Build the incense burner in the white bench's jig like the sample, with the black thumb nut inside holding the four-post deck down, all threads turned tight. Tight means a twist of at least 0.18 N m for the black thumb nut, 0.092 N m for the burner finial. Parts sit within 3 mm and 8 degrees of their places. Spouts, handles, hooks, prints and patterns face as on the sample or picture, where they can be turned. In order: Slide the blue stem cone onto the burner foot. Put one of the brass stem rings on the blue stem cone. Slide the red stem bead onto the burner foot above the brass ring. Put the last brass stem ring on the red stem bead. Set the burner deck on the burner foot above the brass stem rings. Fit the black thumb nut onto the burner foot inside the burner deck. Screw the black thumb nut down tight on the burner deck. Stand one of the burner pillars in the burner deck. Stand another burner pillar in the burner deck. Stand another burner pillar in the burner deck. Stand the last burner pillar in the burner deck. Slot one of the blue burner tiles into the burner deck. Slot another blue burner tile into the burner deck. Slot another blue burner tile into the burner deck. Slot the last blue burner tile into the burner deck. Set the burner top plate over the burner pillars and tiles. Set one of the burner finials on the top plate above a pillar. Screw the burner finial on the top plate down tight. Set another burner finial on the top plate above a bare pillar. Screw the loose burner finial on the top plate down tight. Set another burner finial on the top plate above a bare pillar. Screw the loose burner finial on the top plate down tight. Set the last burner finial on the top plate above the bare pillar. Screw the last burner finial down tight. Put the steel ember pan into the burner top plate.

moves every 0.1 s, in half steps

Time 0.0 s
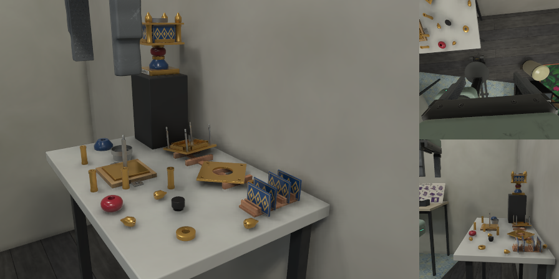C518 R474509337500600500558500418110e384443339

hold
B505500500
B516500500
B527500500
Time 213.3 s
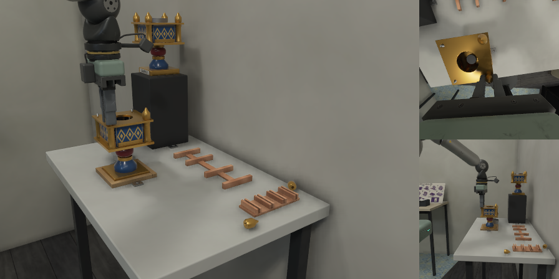C518 R447551432500600500543500410016e397449371

R502500501500604500500
R502500501500604500500
R502500501500606500500
R502500501500606500500
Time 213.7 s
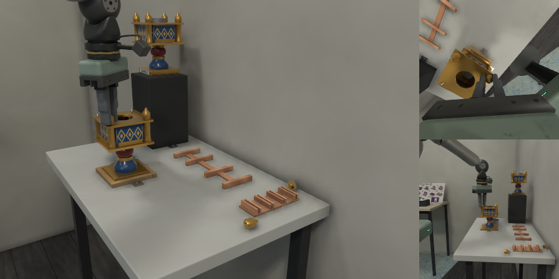C518 R447551432500600500465500406016e395449372

R502500501500606500500
R502500501500606500500
R500500500500606500500
R500500500500606500500e484502513
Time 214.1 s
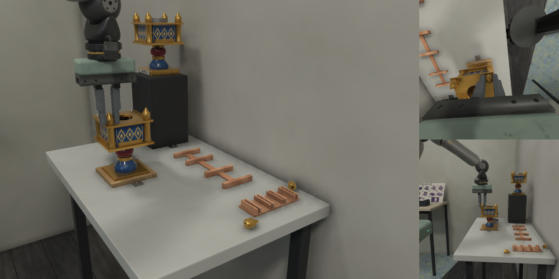C518 R447551433500600500408500460016e393449374

R500500500500604500500
R500500500500604500500
R500500500500606500500
R500500500500590500500
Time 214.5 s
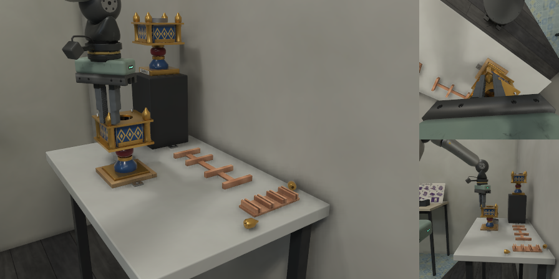C518 R447551433500600500407500536016e390449377

R500500500500548500500
R500500500500514500500
hold
hold
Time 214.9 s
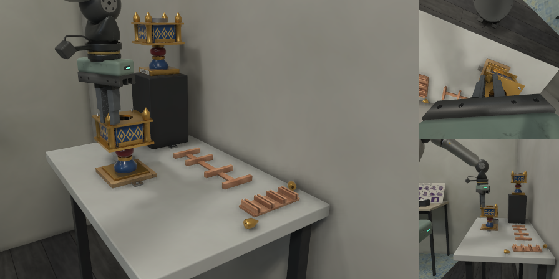C518 R447551433500600500412500548016e389450377

R500500500500500500510
R500500500500500500509
hold
hold
R500500500500482500500
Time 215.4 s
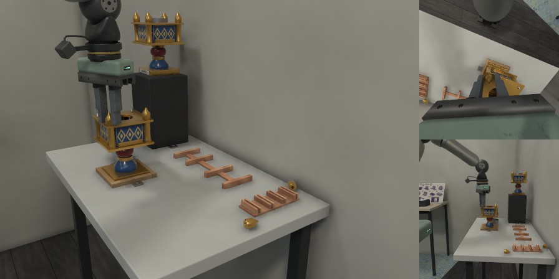C518 R447551433500600500412500548025e389450377

R500500500500442500500
R500500500500408500500
R500500500500396500500
R500500500500394500500
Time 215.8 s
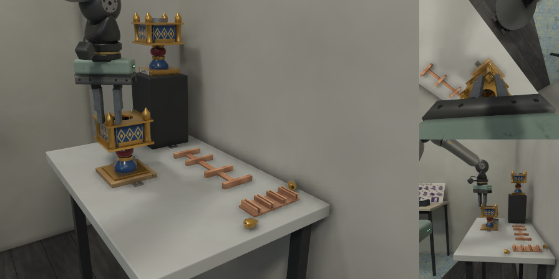C518 R447551433500600500400500491025e391449376

R500500500500394500500
R500500500500394500500
R500500500500394500500
R500500500500394500500
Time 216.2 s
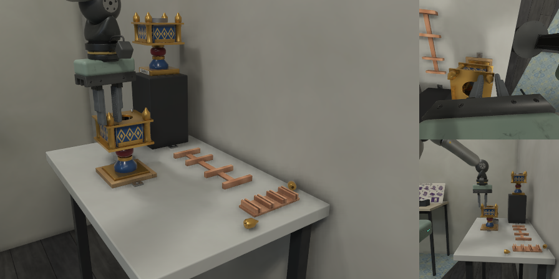C518 R447551433500600500437500422025e394449374

R498500499500394500500
R500500500500394500500
R500500500500394500500
R500500500500394500500
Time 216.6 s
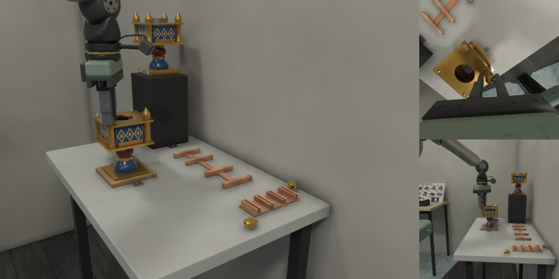C518 R447551433500600500513500401025e396449372

R500500500500394500500
R500500500500396500500
R500500500500394500500
R500500500500394500500
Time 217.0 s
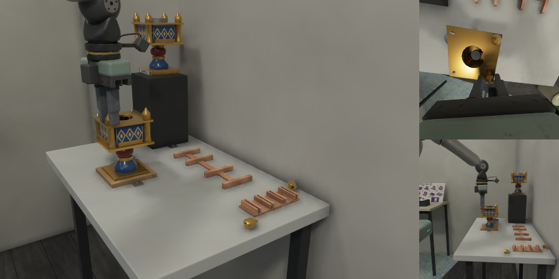C518 R447551432500600500580500440025e398449370

R500500500500394500500
R500500500500394500500
R500500500500394500500
R500500500500394500500
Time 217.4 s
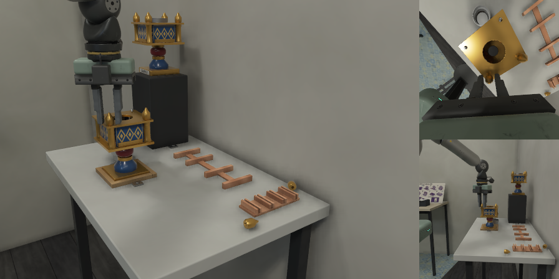C518 R447551432500600500599500516025e401449368

R500500500500394500500
R500500500500394500500
R500500500500394500500
R500500500500394500500
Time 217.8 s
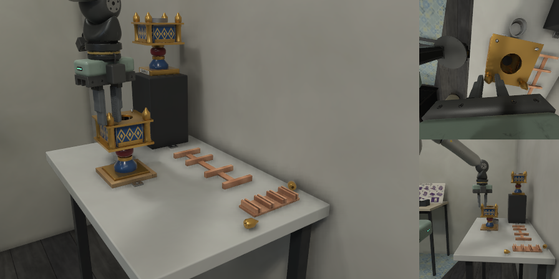C518 R447551433500600500556500583025e403449367

R500500500500394500500
R500500500500394500500
R500500500500394500500e504500495
R500500500500412500500
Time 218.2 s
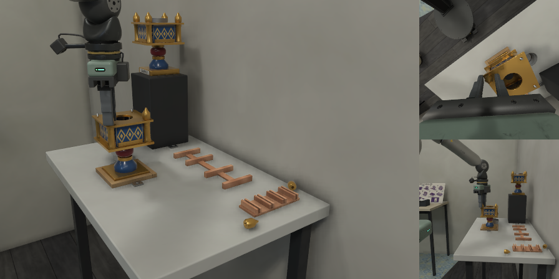C518 R447551432500600500480500598025e405449365

R500500500500452500500
hold
hold
R500500500500502500475
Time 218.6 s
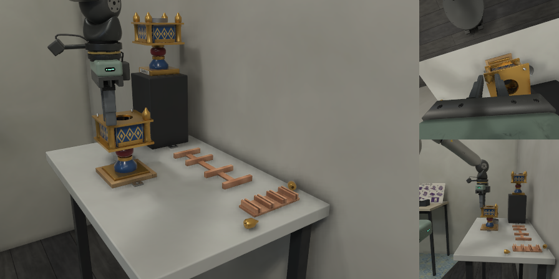C518 R447551432500600500459500591025e405449365

R500500500
hold
hold
R500500500500502500500
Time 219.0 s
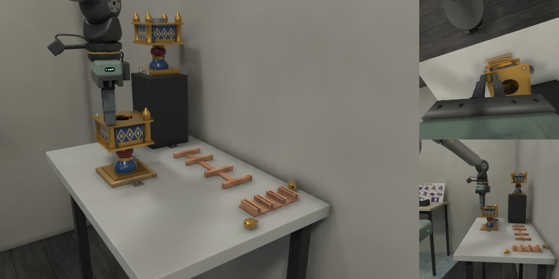C518 R447551432500600500460500592016e405449365

R500500500500536500500
R500500500500580500500
R499500502500602500500
R499500502500606500500
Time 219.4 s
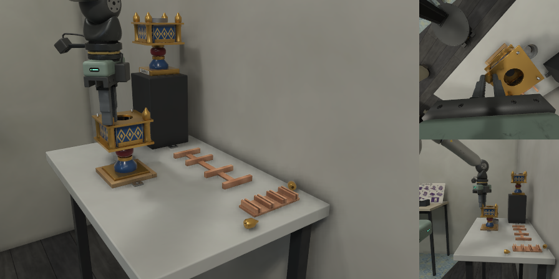C518 R447551432500600500518500598016e404449366

R499500502500606500500
R499500502500606500500
R499500502500606500500
R499500502500606500500
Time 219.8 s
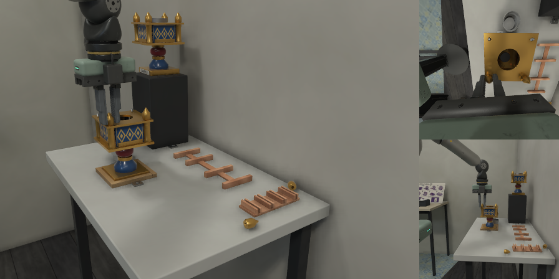C518 R447551432500600500583500555016e402449367

R499500502500608500500
R499500502500608500500
R499500502500608500500
R500500503500606500500
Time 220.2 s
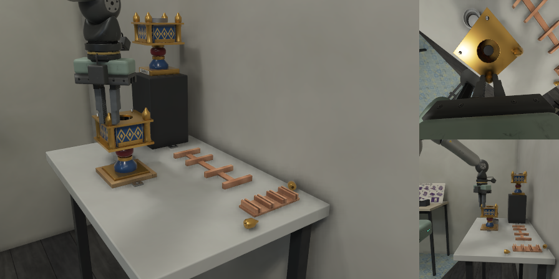C518 R447551432500600500597500477016e399449369

R500500503500606500500
R502500501500608500500
R502500501500608500500
R502500501500606500500
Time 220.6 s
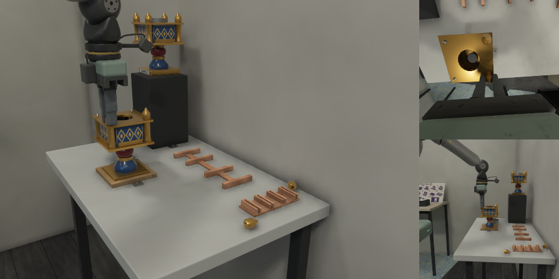C518 R447551432500600500550500414016e397449371

R502500501500606500500
R502500501500606500500
R502500501500608500500
R502500501500606500500
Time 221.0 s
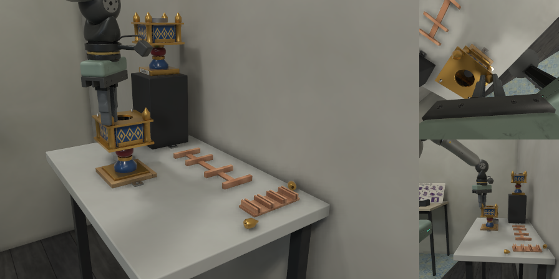C518 R447551432500600500472500404016e395449372

R500500500500586500500
R500500500500560500500
R500500500500534500500
hold
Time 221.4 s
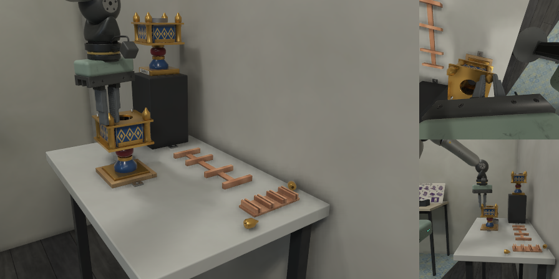C518 R447551432500600500439500421016e394449373

hold
R500500500500502500510
R500500500500502500509
hold
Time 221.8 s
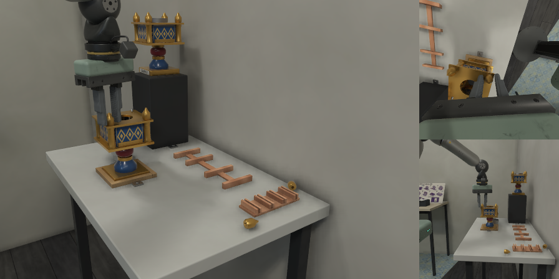C518 R447551432500600500438500422025e394449373

hold
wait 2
R500482500500500500505
R504466498500498500500
R524470486501490506500
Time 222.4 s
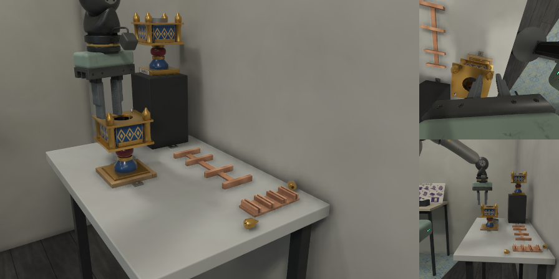C518 R448547432500600500439500421030e393448372

R547486474501482511500
R563504464501474514500
R573518459501470514500
R577526457503468515500
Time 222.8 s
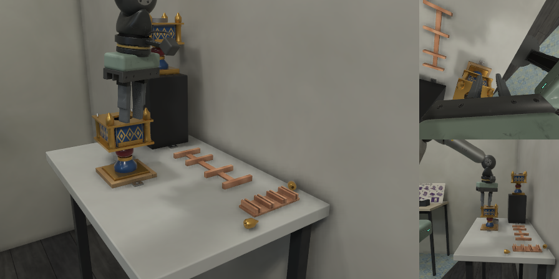C518 R462548424489599500456495410030e402451373

R578528456503468515500
R577528454503468515500
R575528456500468516500
R575530456500468516500
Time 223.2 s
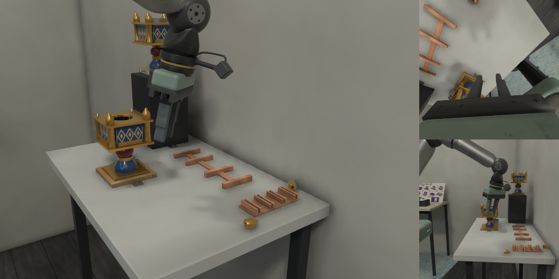C518 R479554414477597497480493402030e417458377

R575530456503468515500
R574530455503470515500
R574532455503470515500
R575536456501468514500
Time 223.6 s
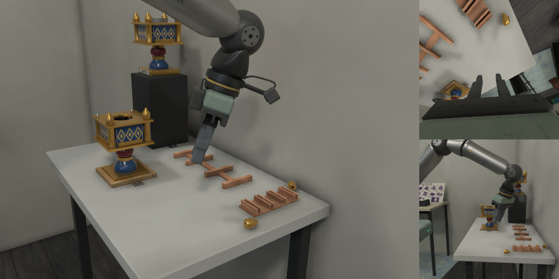C518 R495561404466594493505494400030e435470378

R575536456500468516500
R571540458502468517500
R568544458503470515500
R563548461501470514500
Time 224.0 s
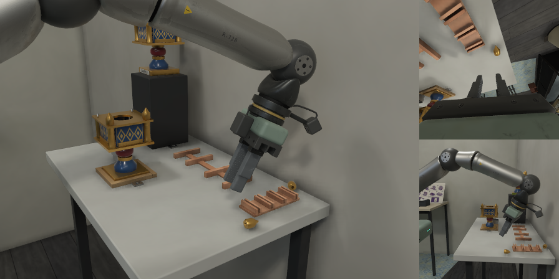C518 R511570395458589485529497404030e452489376

R554552469503472513500
R535548480501480508500
R515536489501488506500
R504518498500494503500
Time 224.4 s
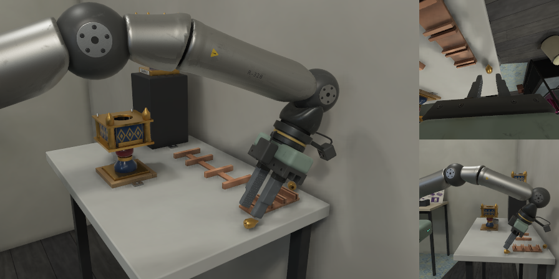C518 R517579391454586480542501409030e460506375

hold
R500500500
hold
R500502500
R499514502
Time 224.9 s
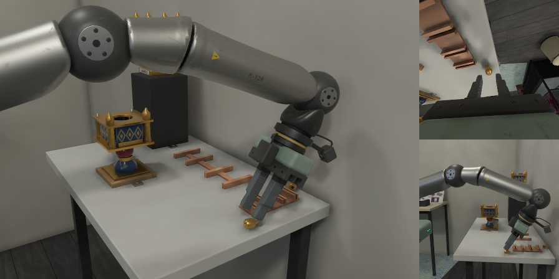C518 R517580391454587479542500409030e461507375

R499526502
R500528500
R500522500
R500512500
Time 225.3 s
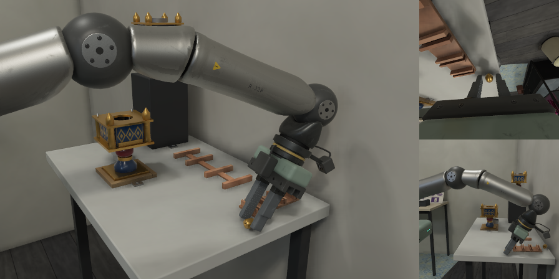C518 R517585391454586479542500409030e461509376

R500504500
hold
hold
R500500500500500500470
hold
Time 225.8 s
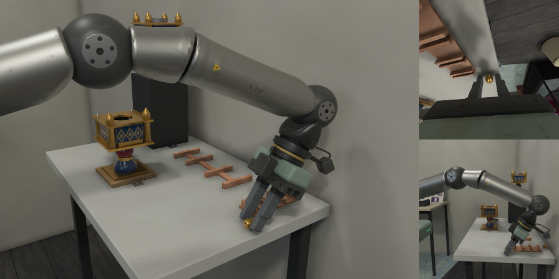C518 R517585391454587479542500409017e461509376

hold
hold
R499498502
R496484505503498497500
R491470511508496494500
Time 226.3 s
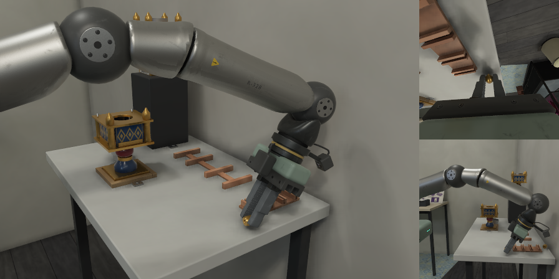C518 R517583392456588480543501410017e461507376

R478460526516490487500
R466456542522486482500e446394502
R456454550527486480500e436390499
R455456548527486480500
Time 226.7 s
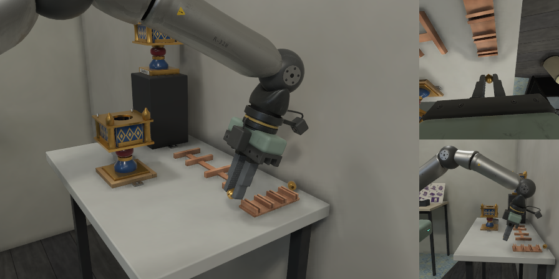C518 R509574401469595492552510415017e450487376

R454456550527484480500
R453456554528484479500
R453456554528484479500
R454456553527484480500
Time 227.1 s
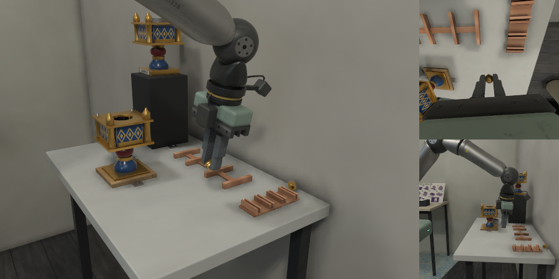C518 R498564412485598510564517425017e436468372

R454456553527484480500
R453458554527484480500
R453458554528484479500
R453456554528484479500
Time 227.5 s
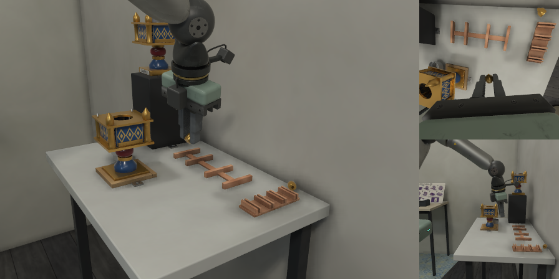C518 R488555424498596529576520438017e423457366

R451456553527484480500
R450456555527484480500
R450458555527484480500
R449460556528484479500
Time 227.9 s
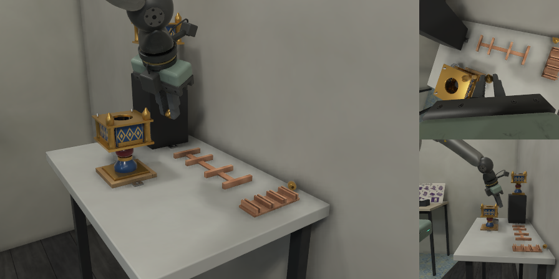C518 R477546436508588548586519452017e412450360

R447462558528484479500
R444464558528484482500
R444468558528484482500
R444474558528484479500
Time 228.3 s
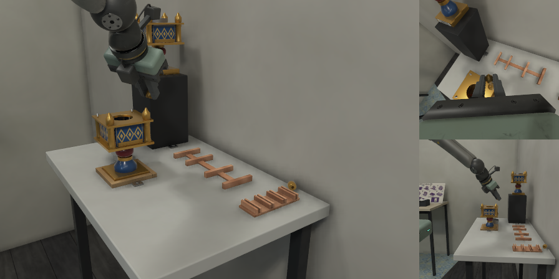C518 R465538449514574566593513466017e405447355

R448486553524486481500
R455498548521488484500
R463506539521488487500
R474514525517490488500
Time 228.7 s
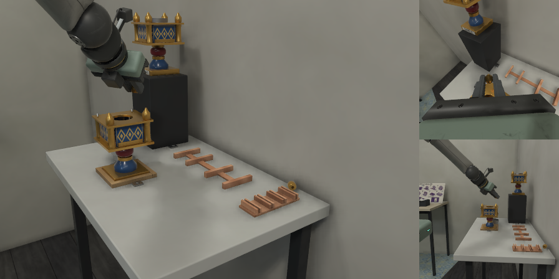C518 R455538458515561578597507476017e409448351

R483524517513492490500
R483530517513492490500
R489530514513492490500
R496530507510494490500
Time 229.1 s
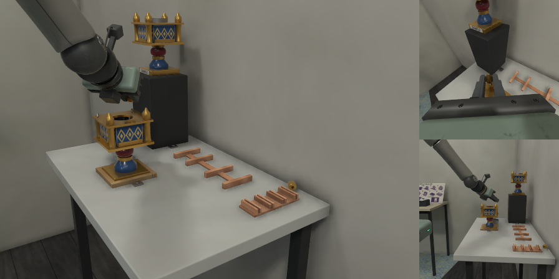C518 R453545462514552584598502482017e414450354

R502526501506496492500
hold
hold
hold
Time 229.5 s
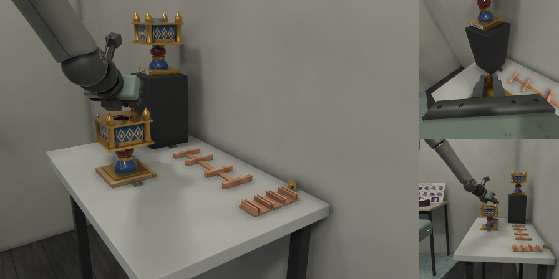C518 R453547462515550585599500483017e416451357

hold
R499500502500484500500
R499500502500470500500
R503502500502478501500
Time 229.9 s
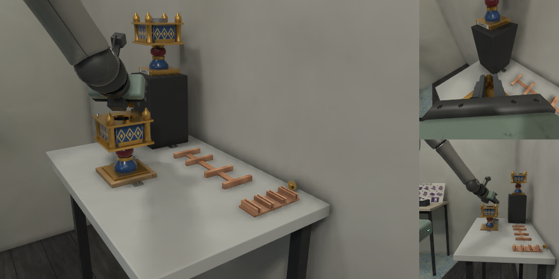C518 R453547462503550587600500496017e421453354

R500500500
hold
hold
R500500500500496500500
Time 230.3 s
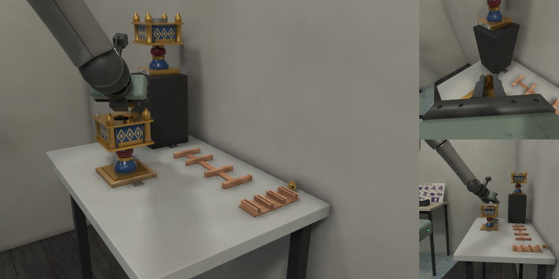C518 R453547462502550587600500498017e423454354

R498502499500494500500
R500502500500494500500
R499500502500494500500
R500500500500492500500
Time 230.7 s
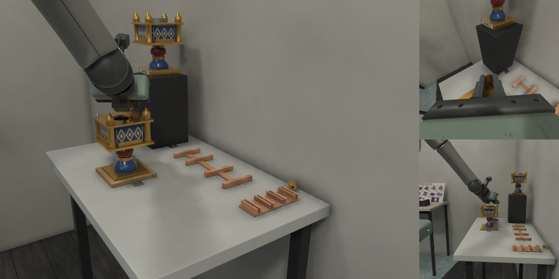C518 R452548462497550587600500503017e424455353

R498502499500492500500
R500502500500494500500
R500502500500494500500
R501508498500494500500
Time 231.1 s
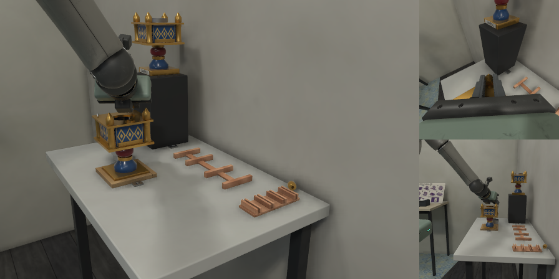C518 R452548462493550586600500508017e426456353

R500512500
R500508500
hold
hold
R500502500500500500510
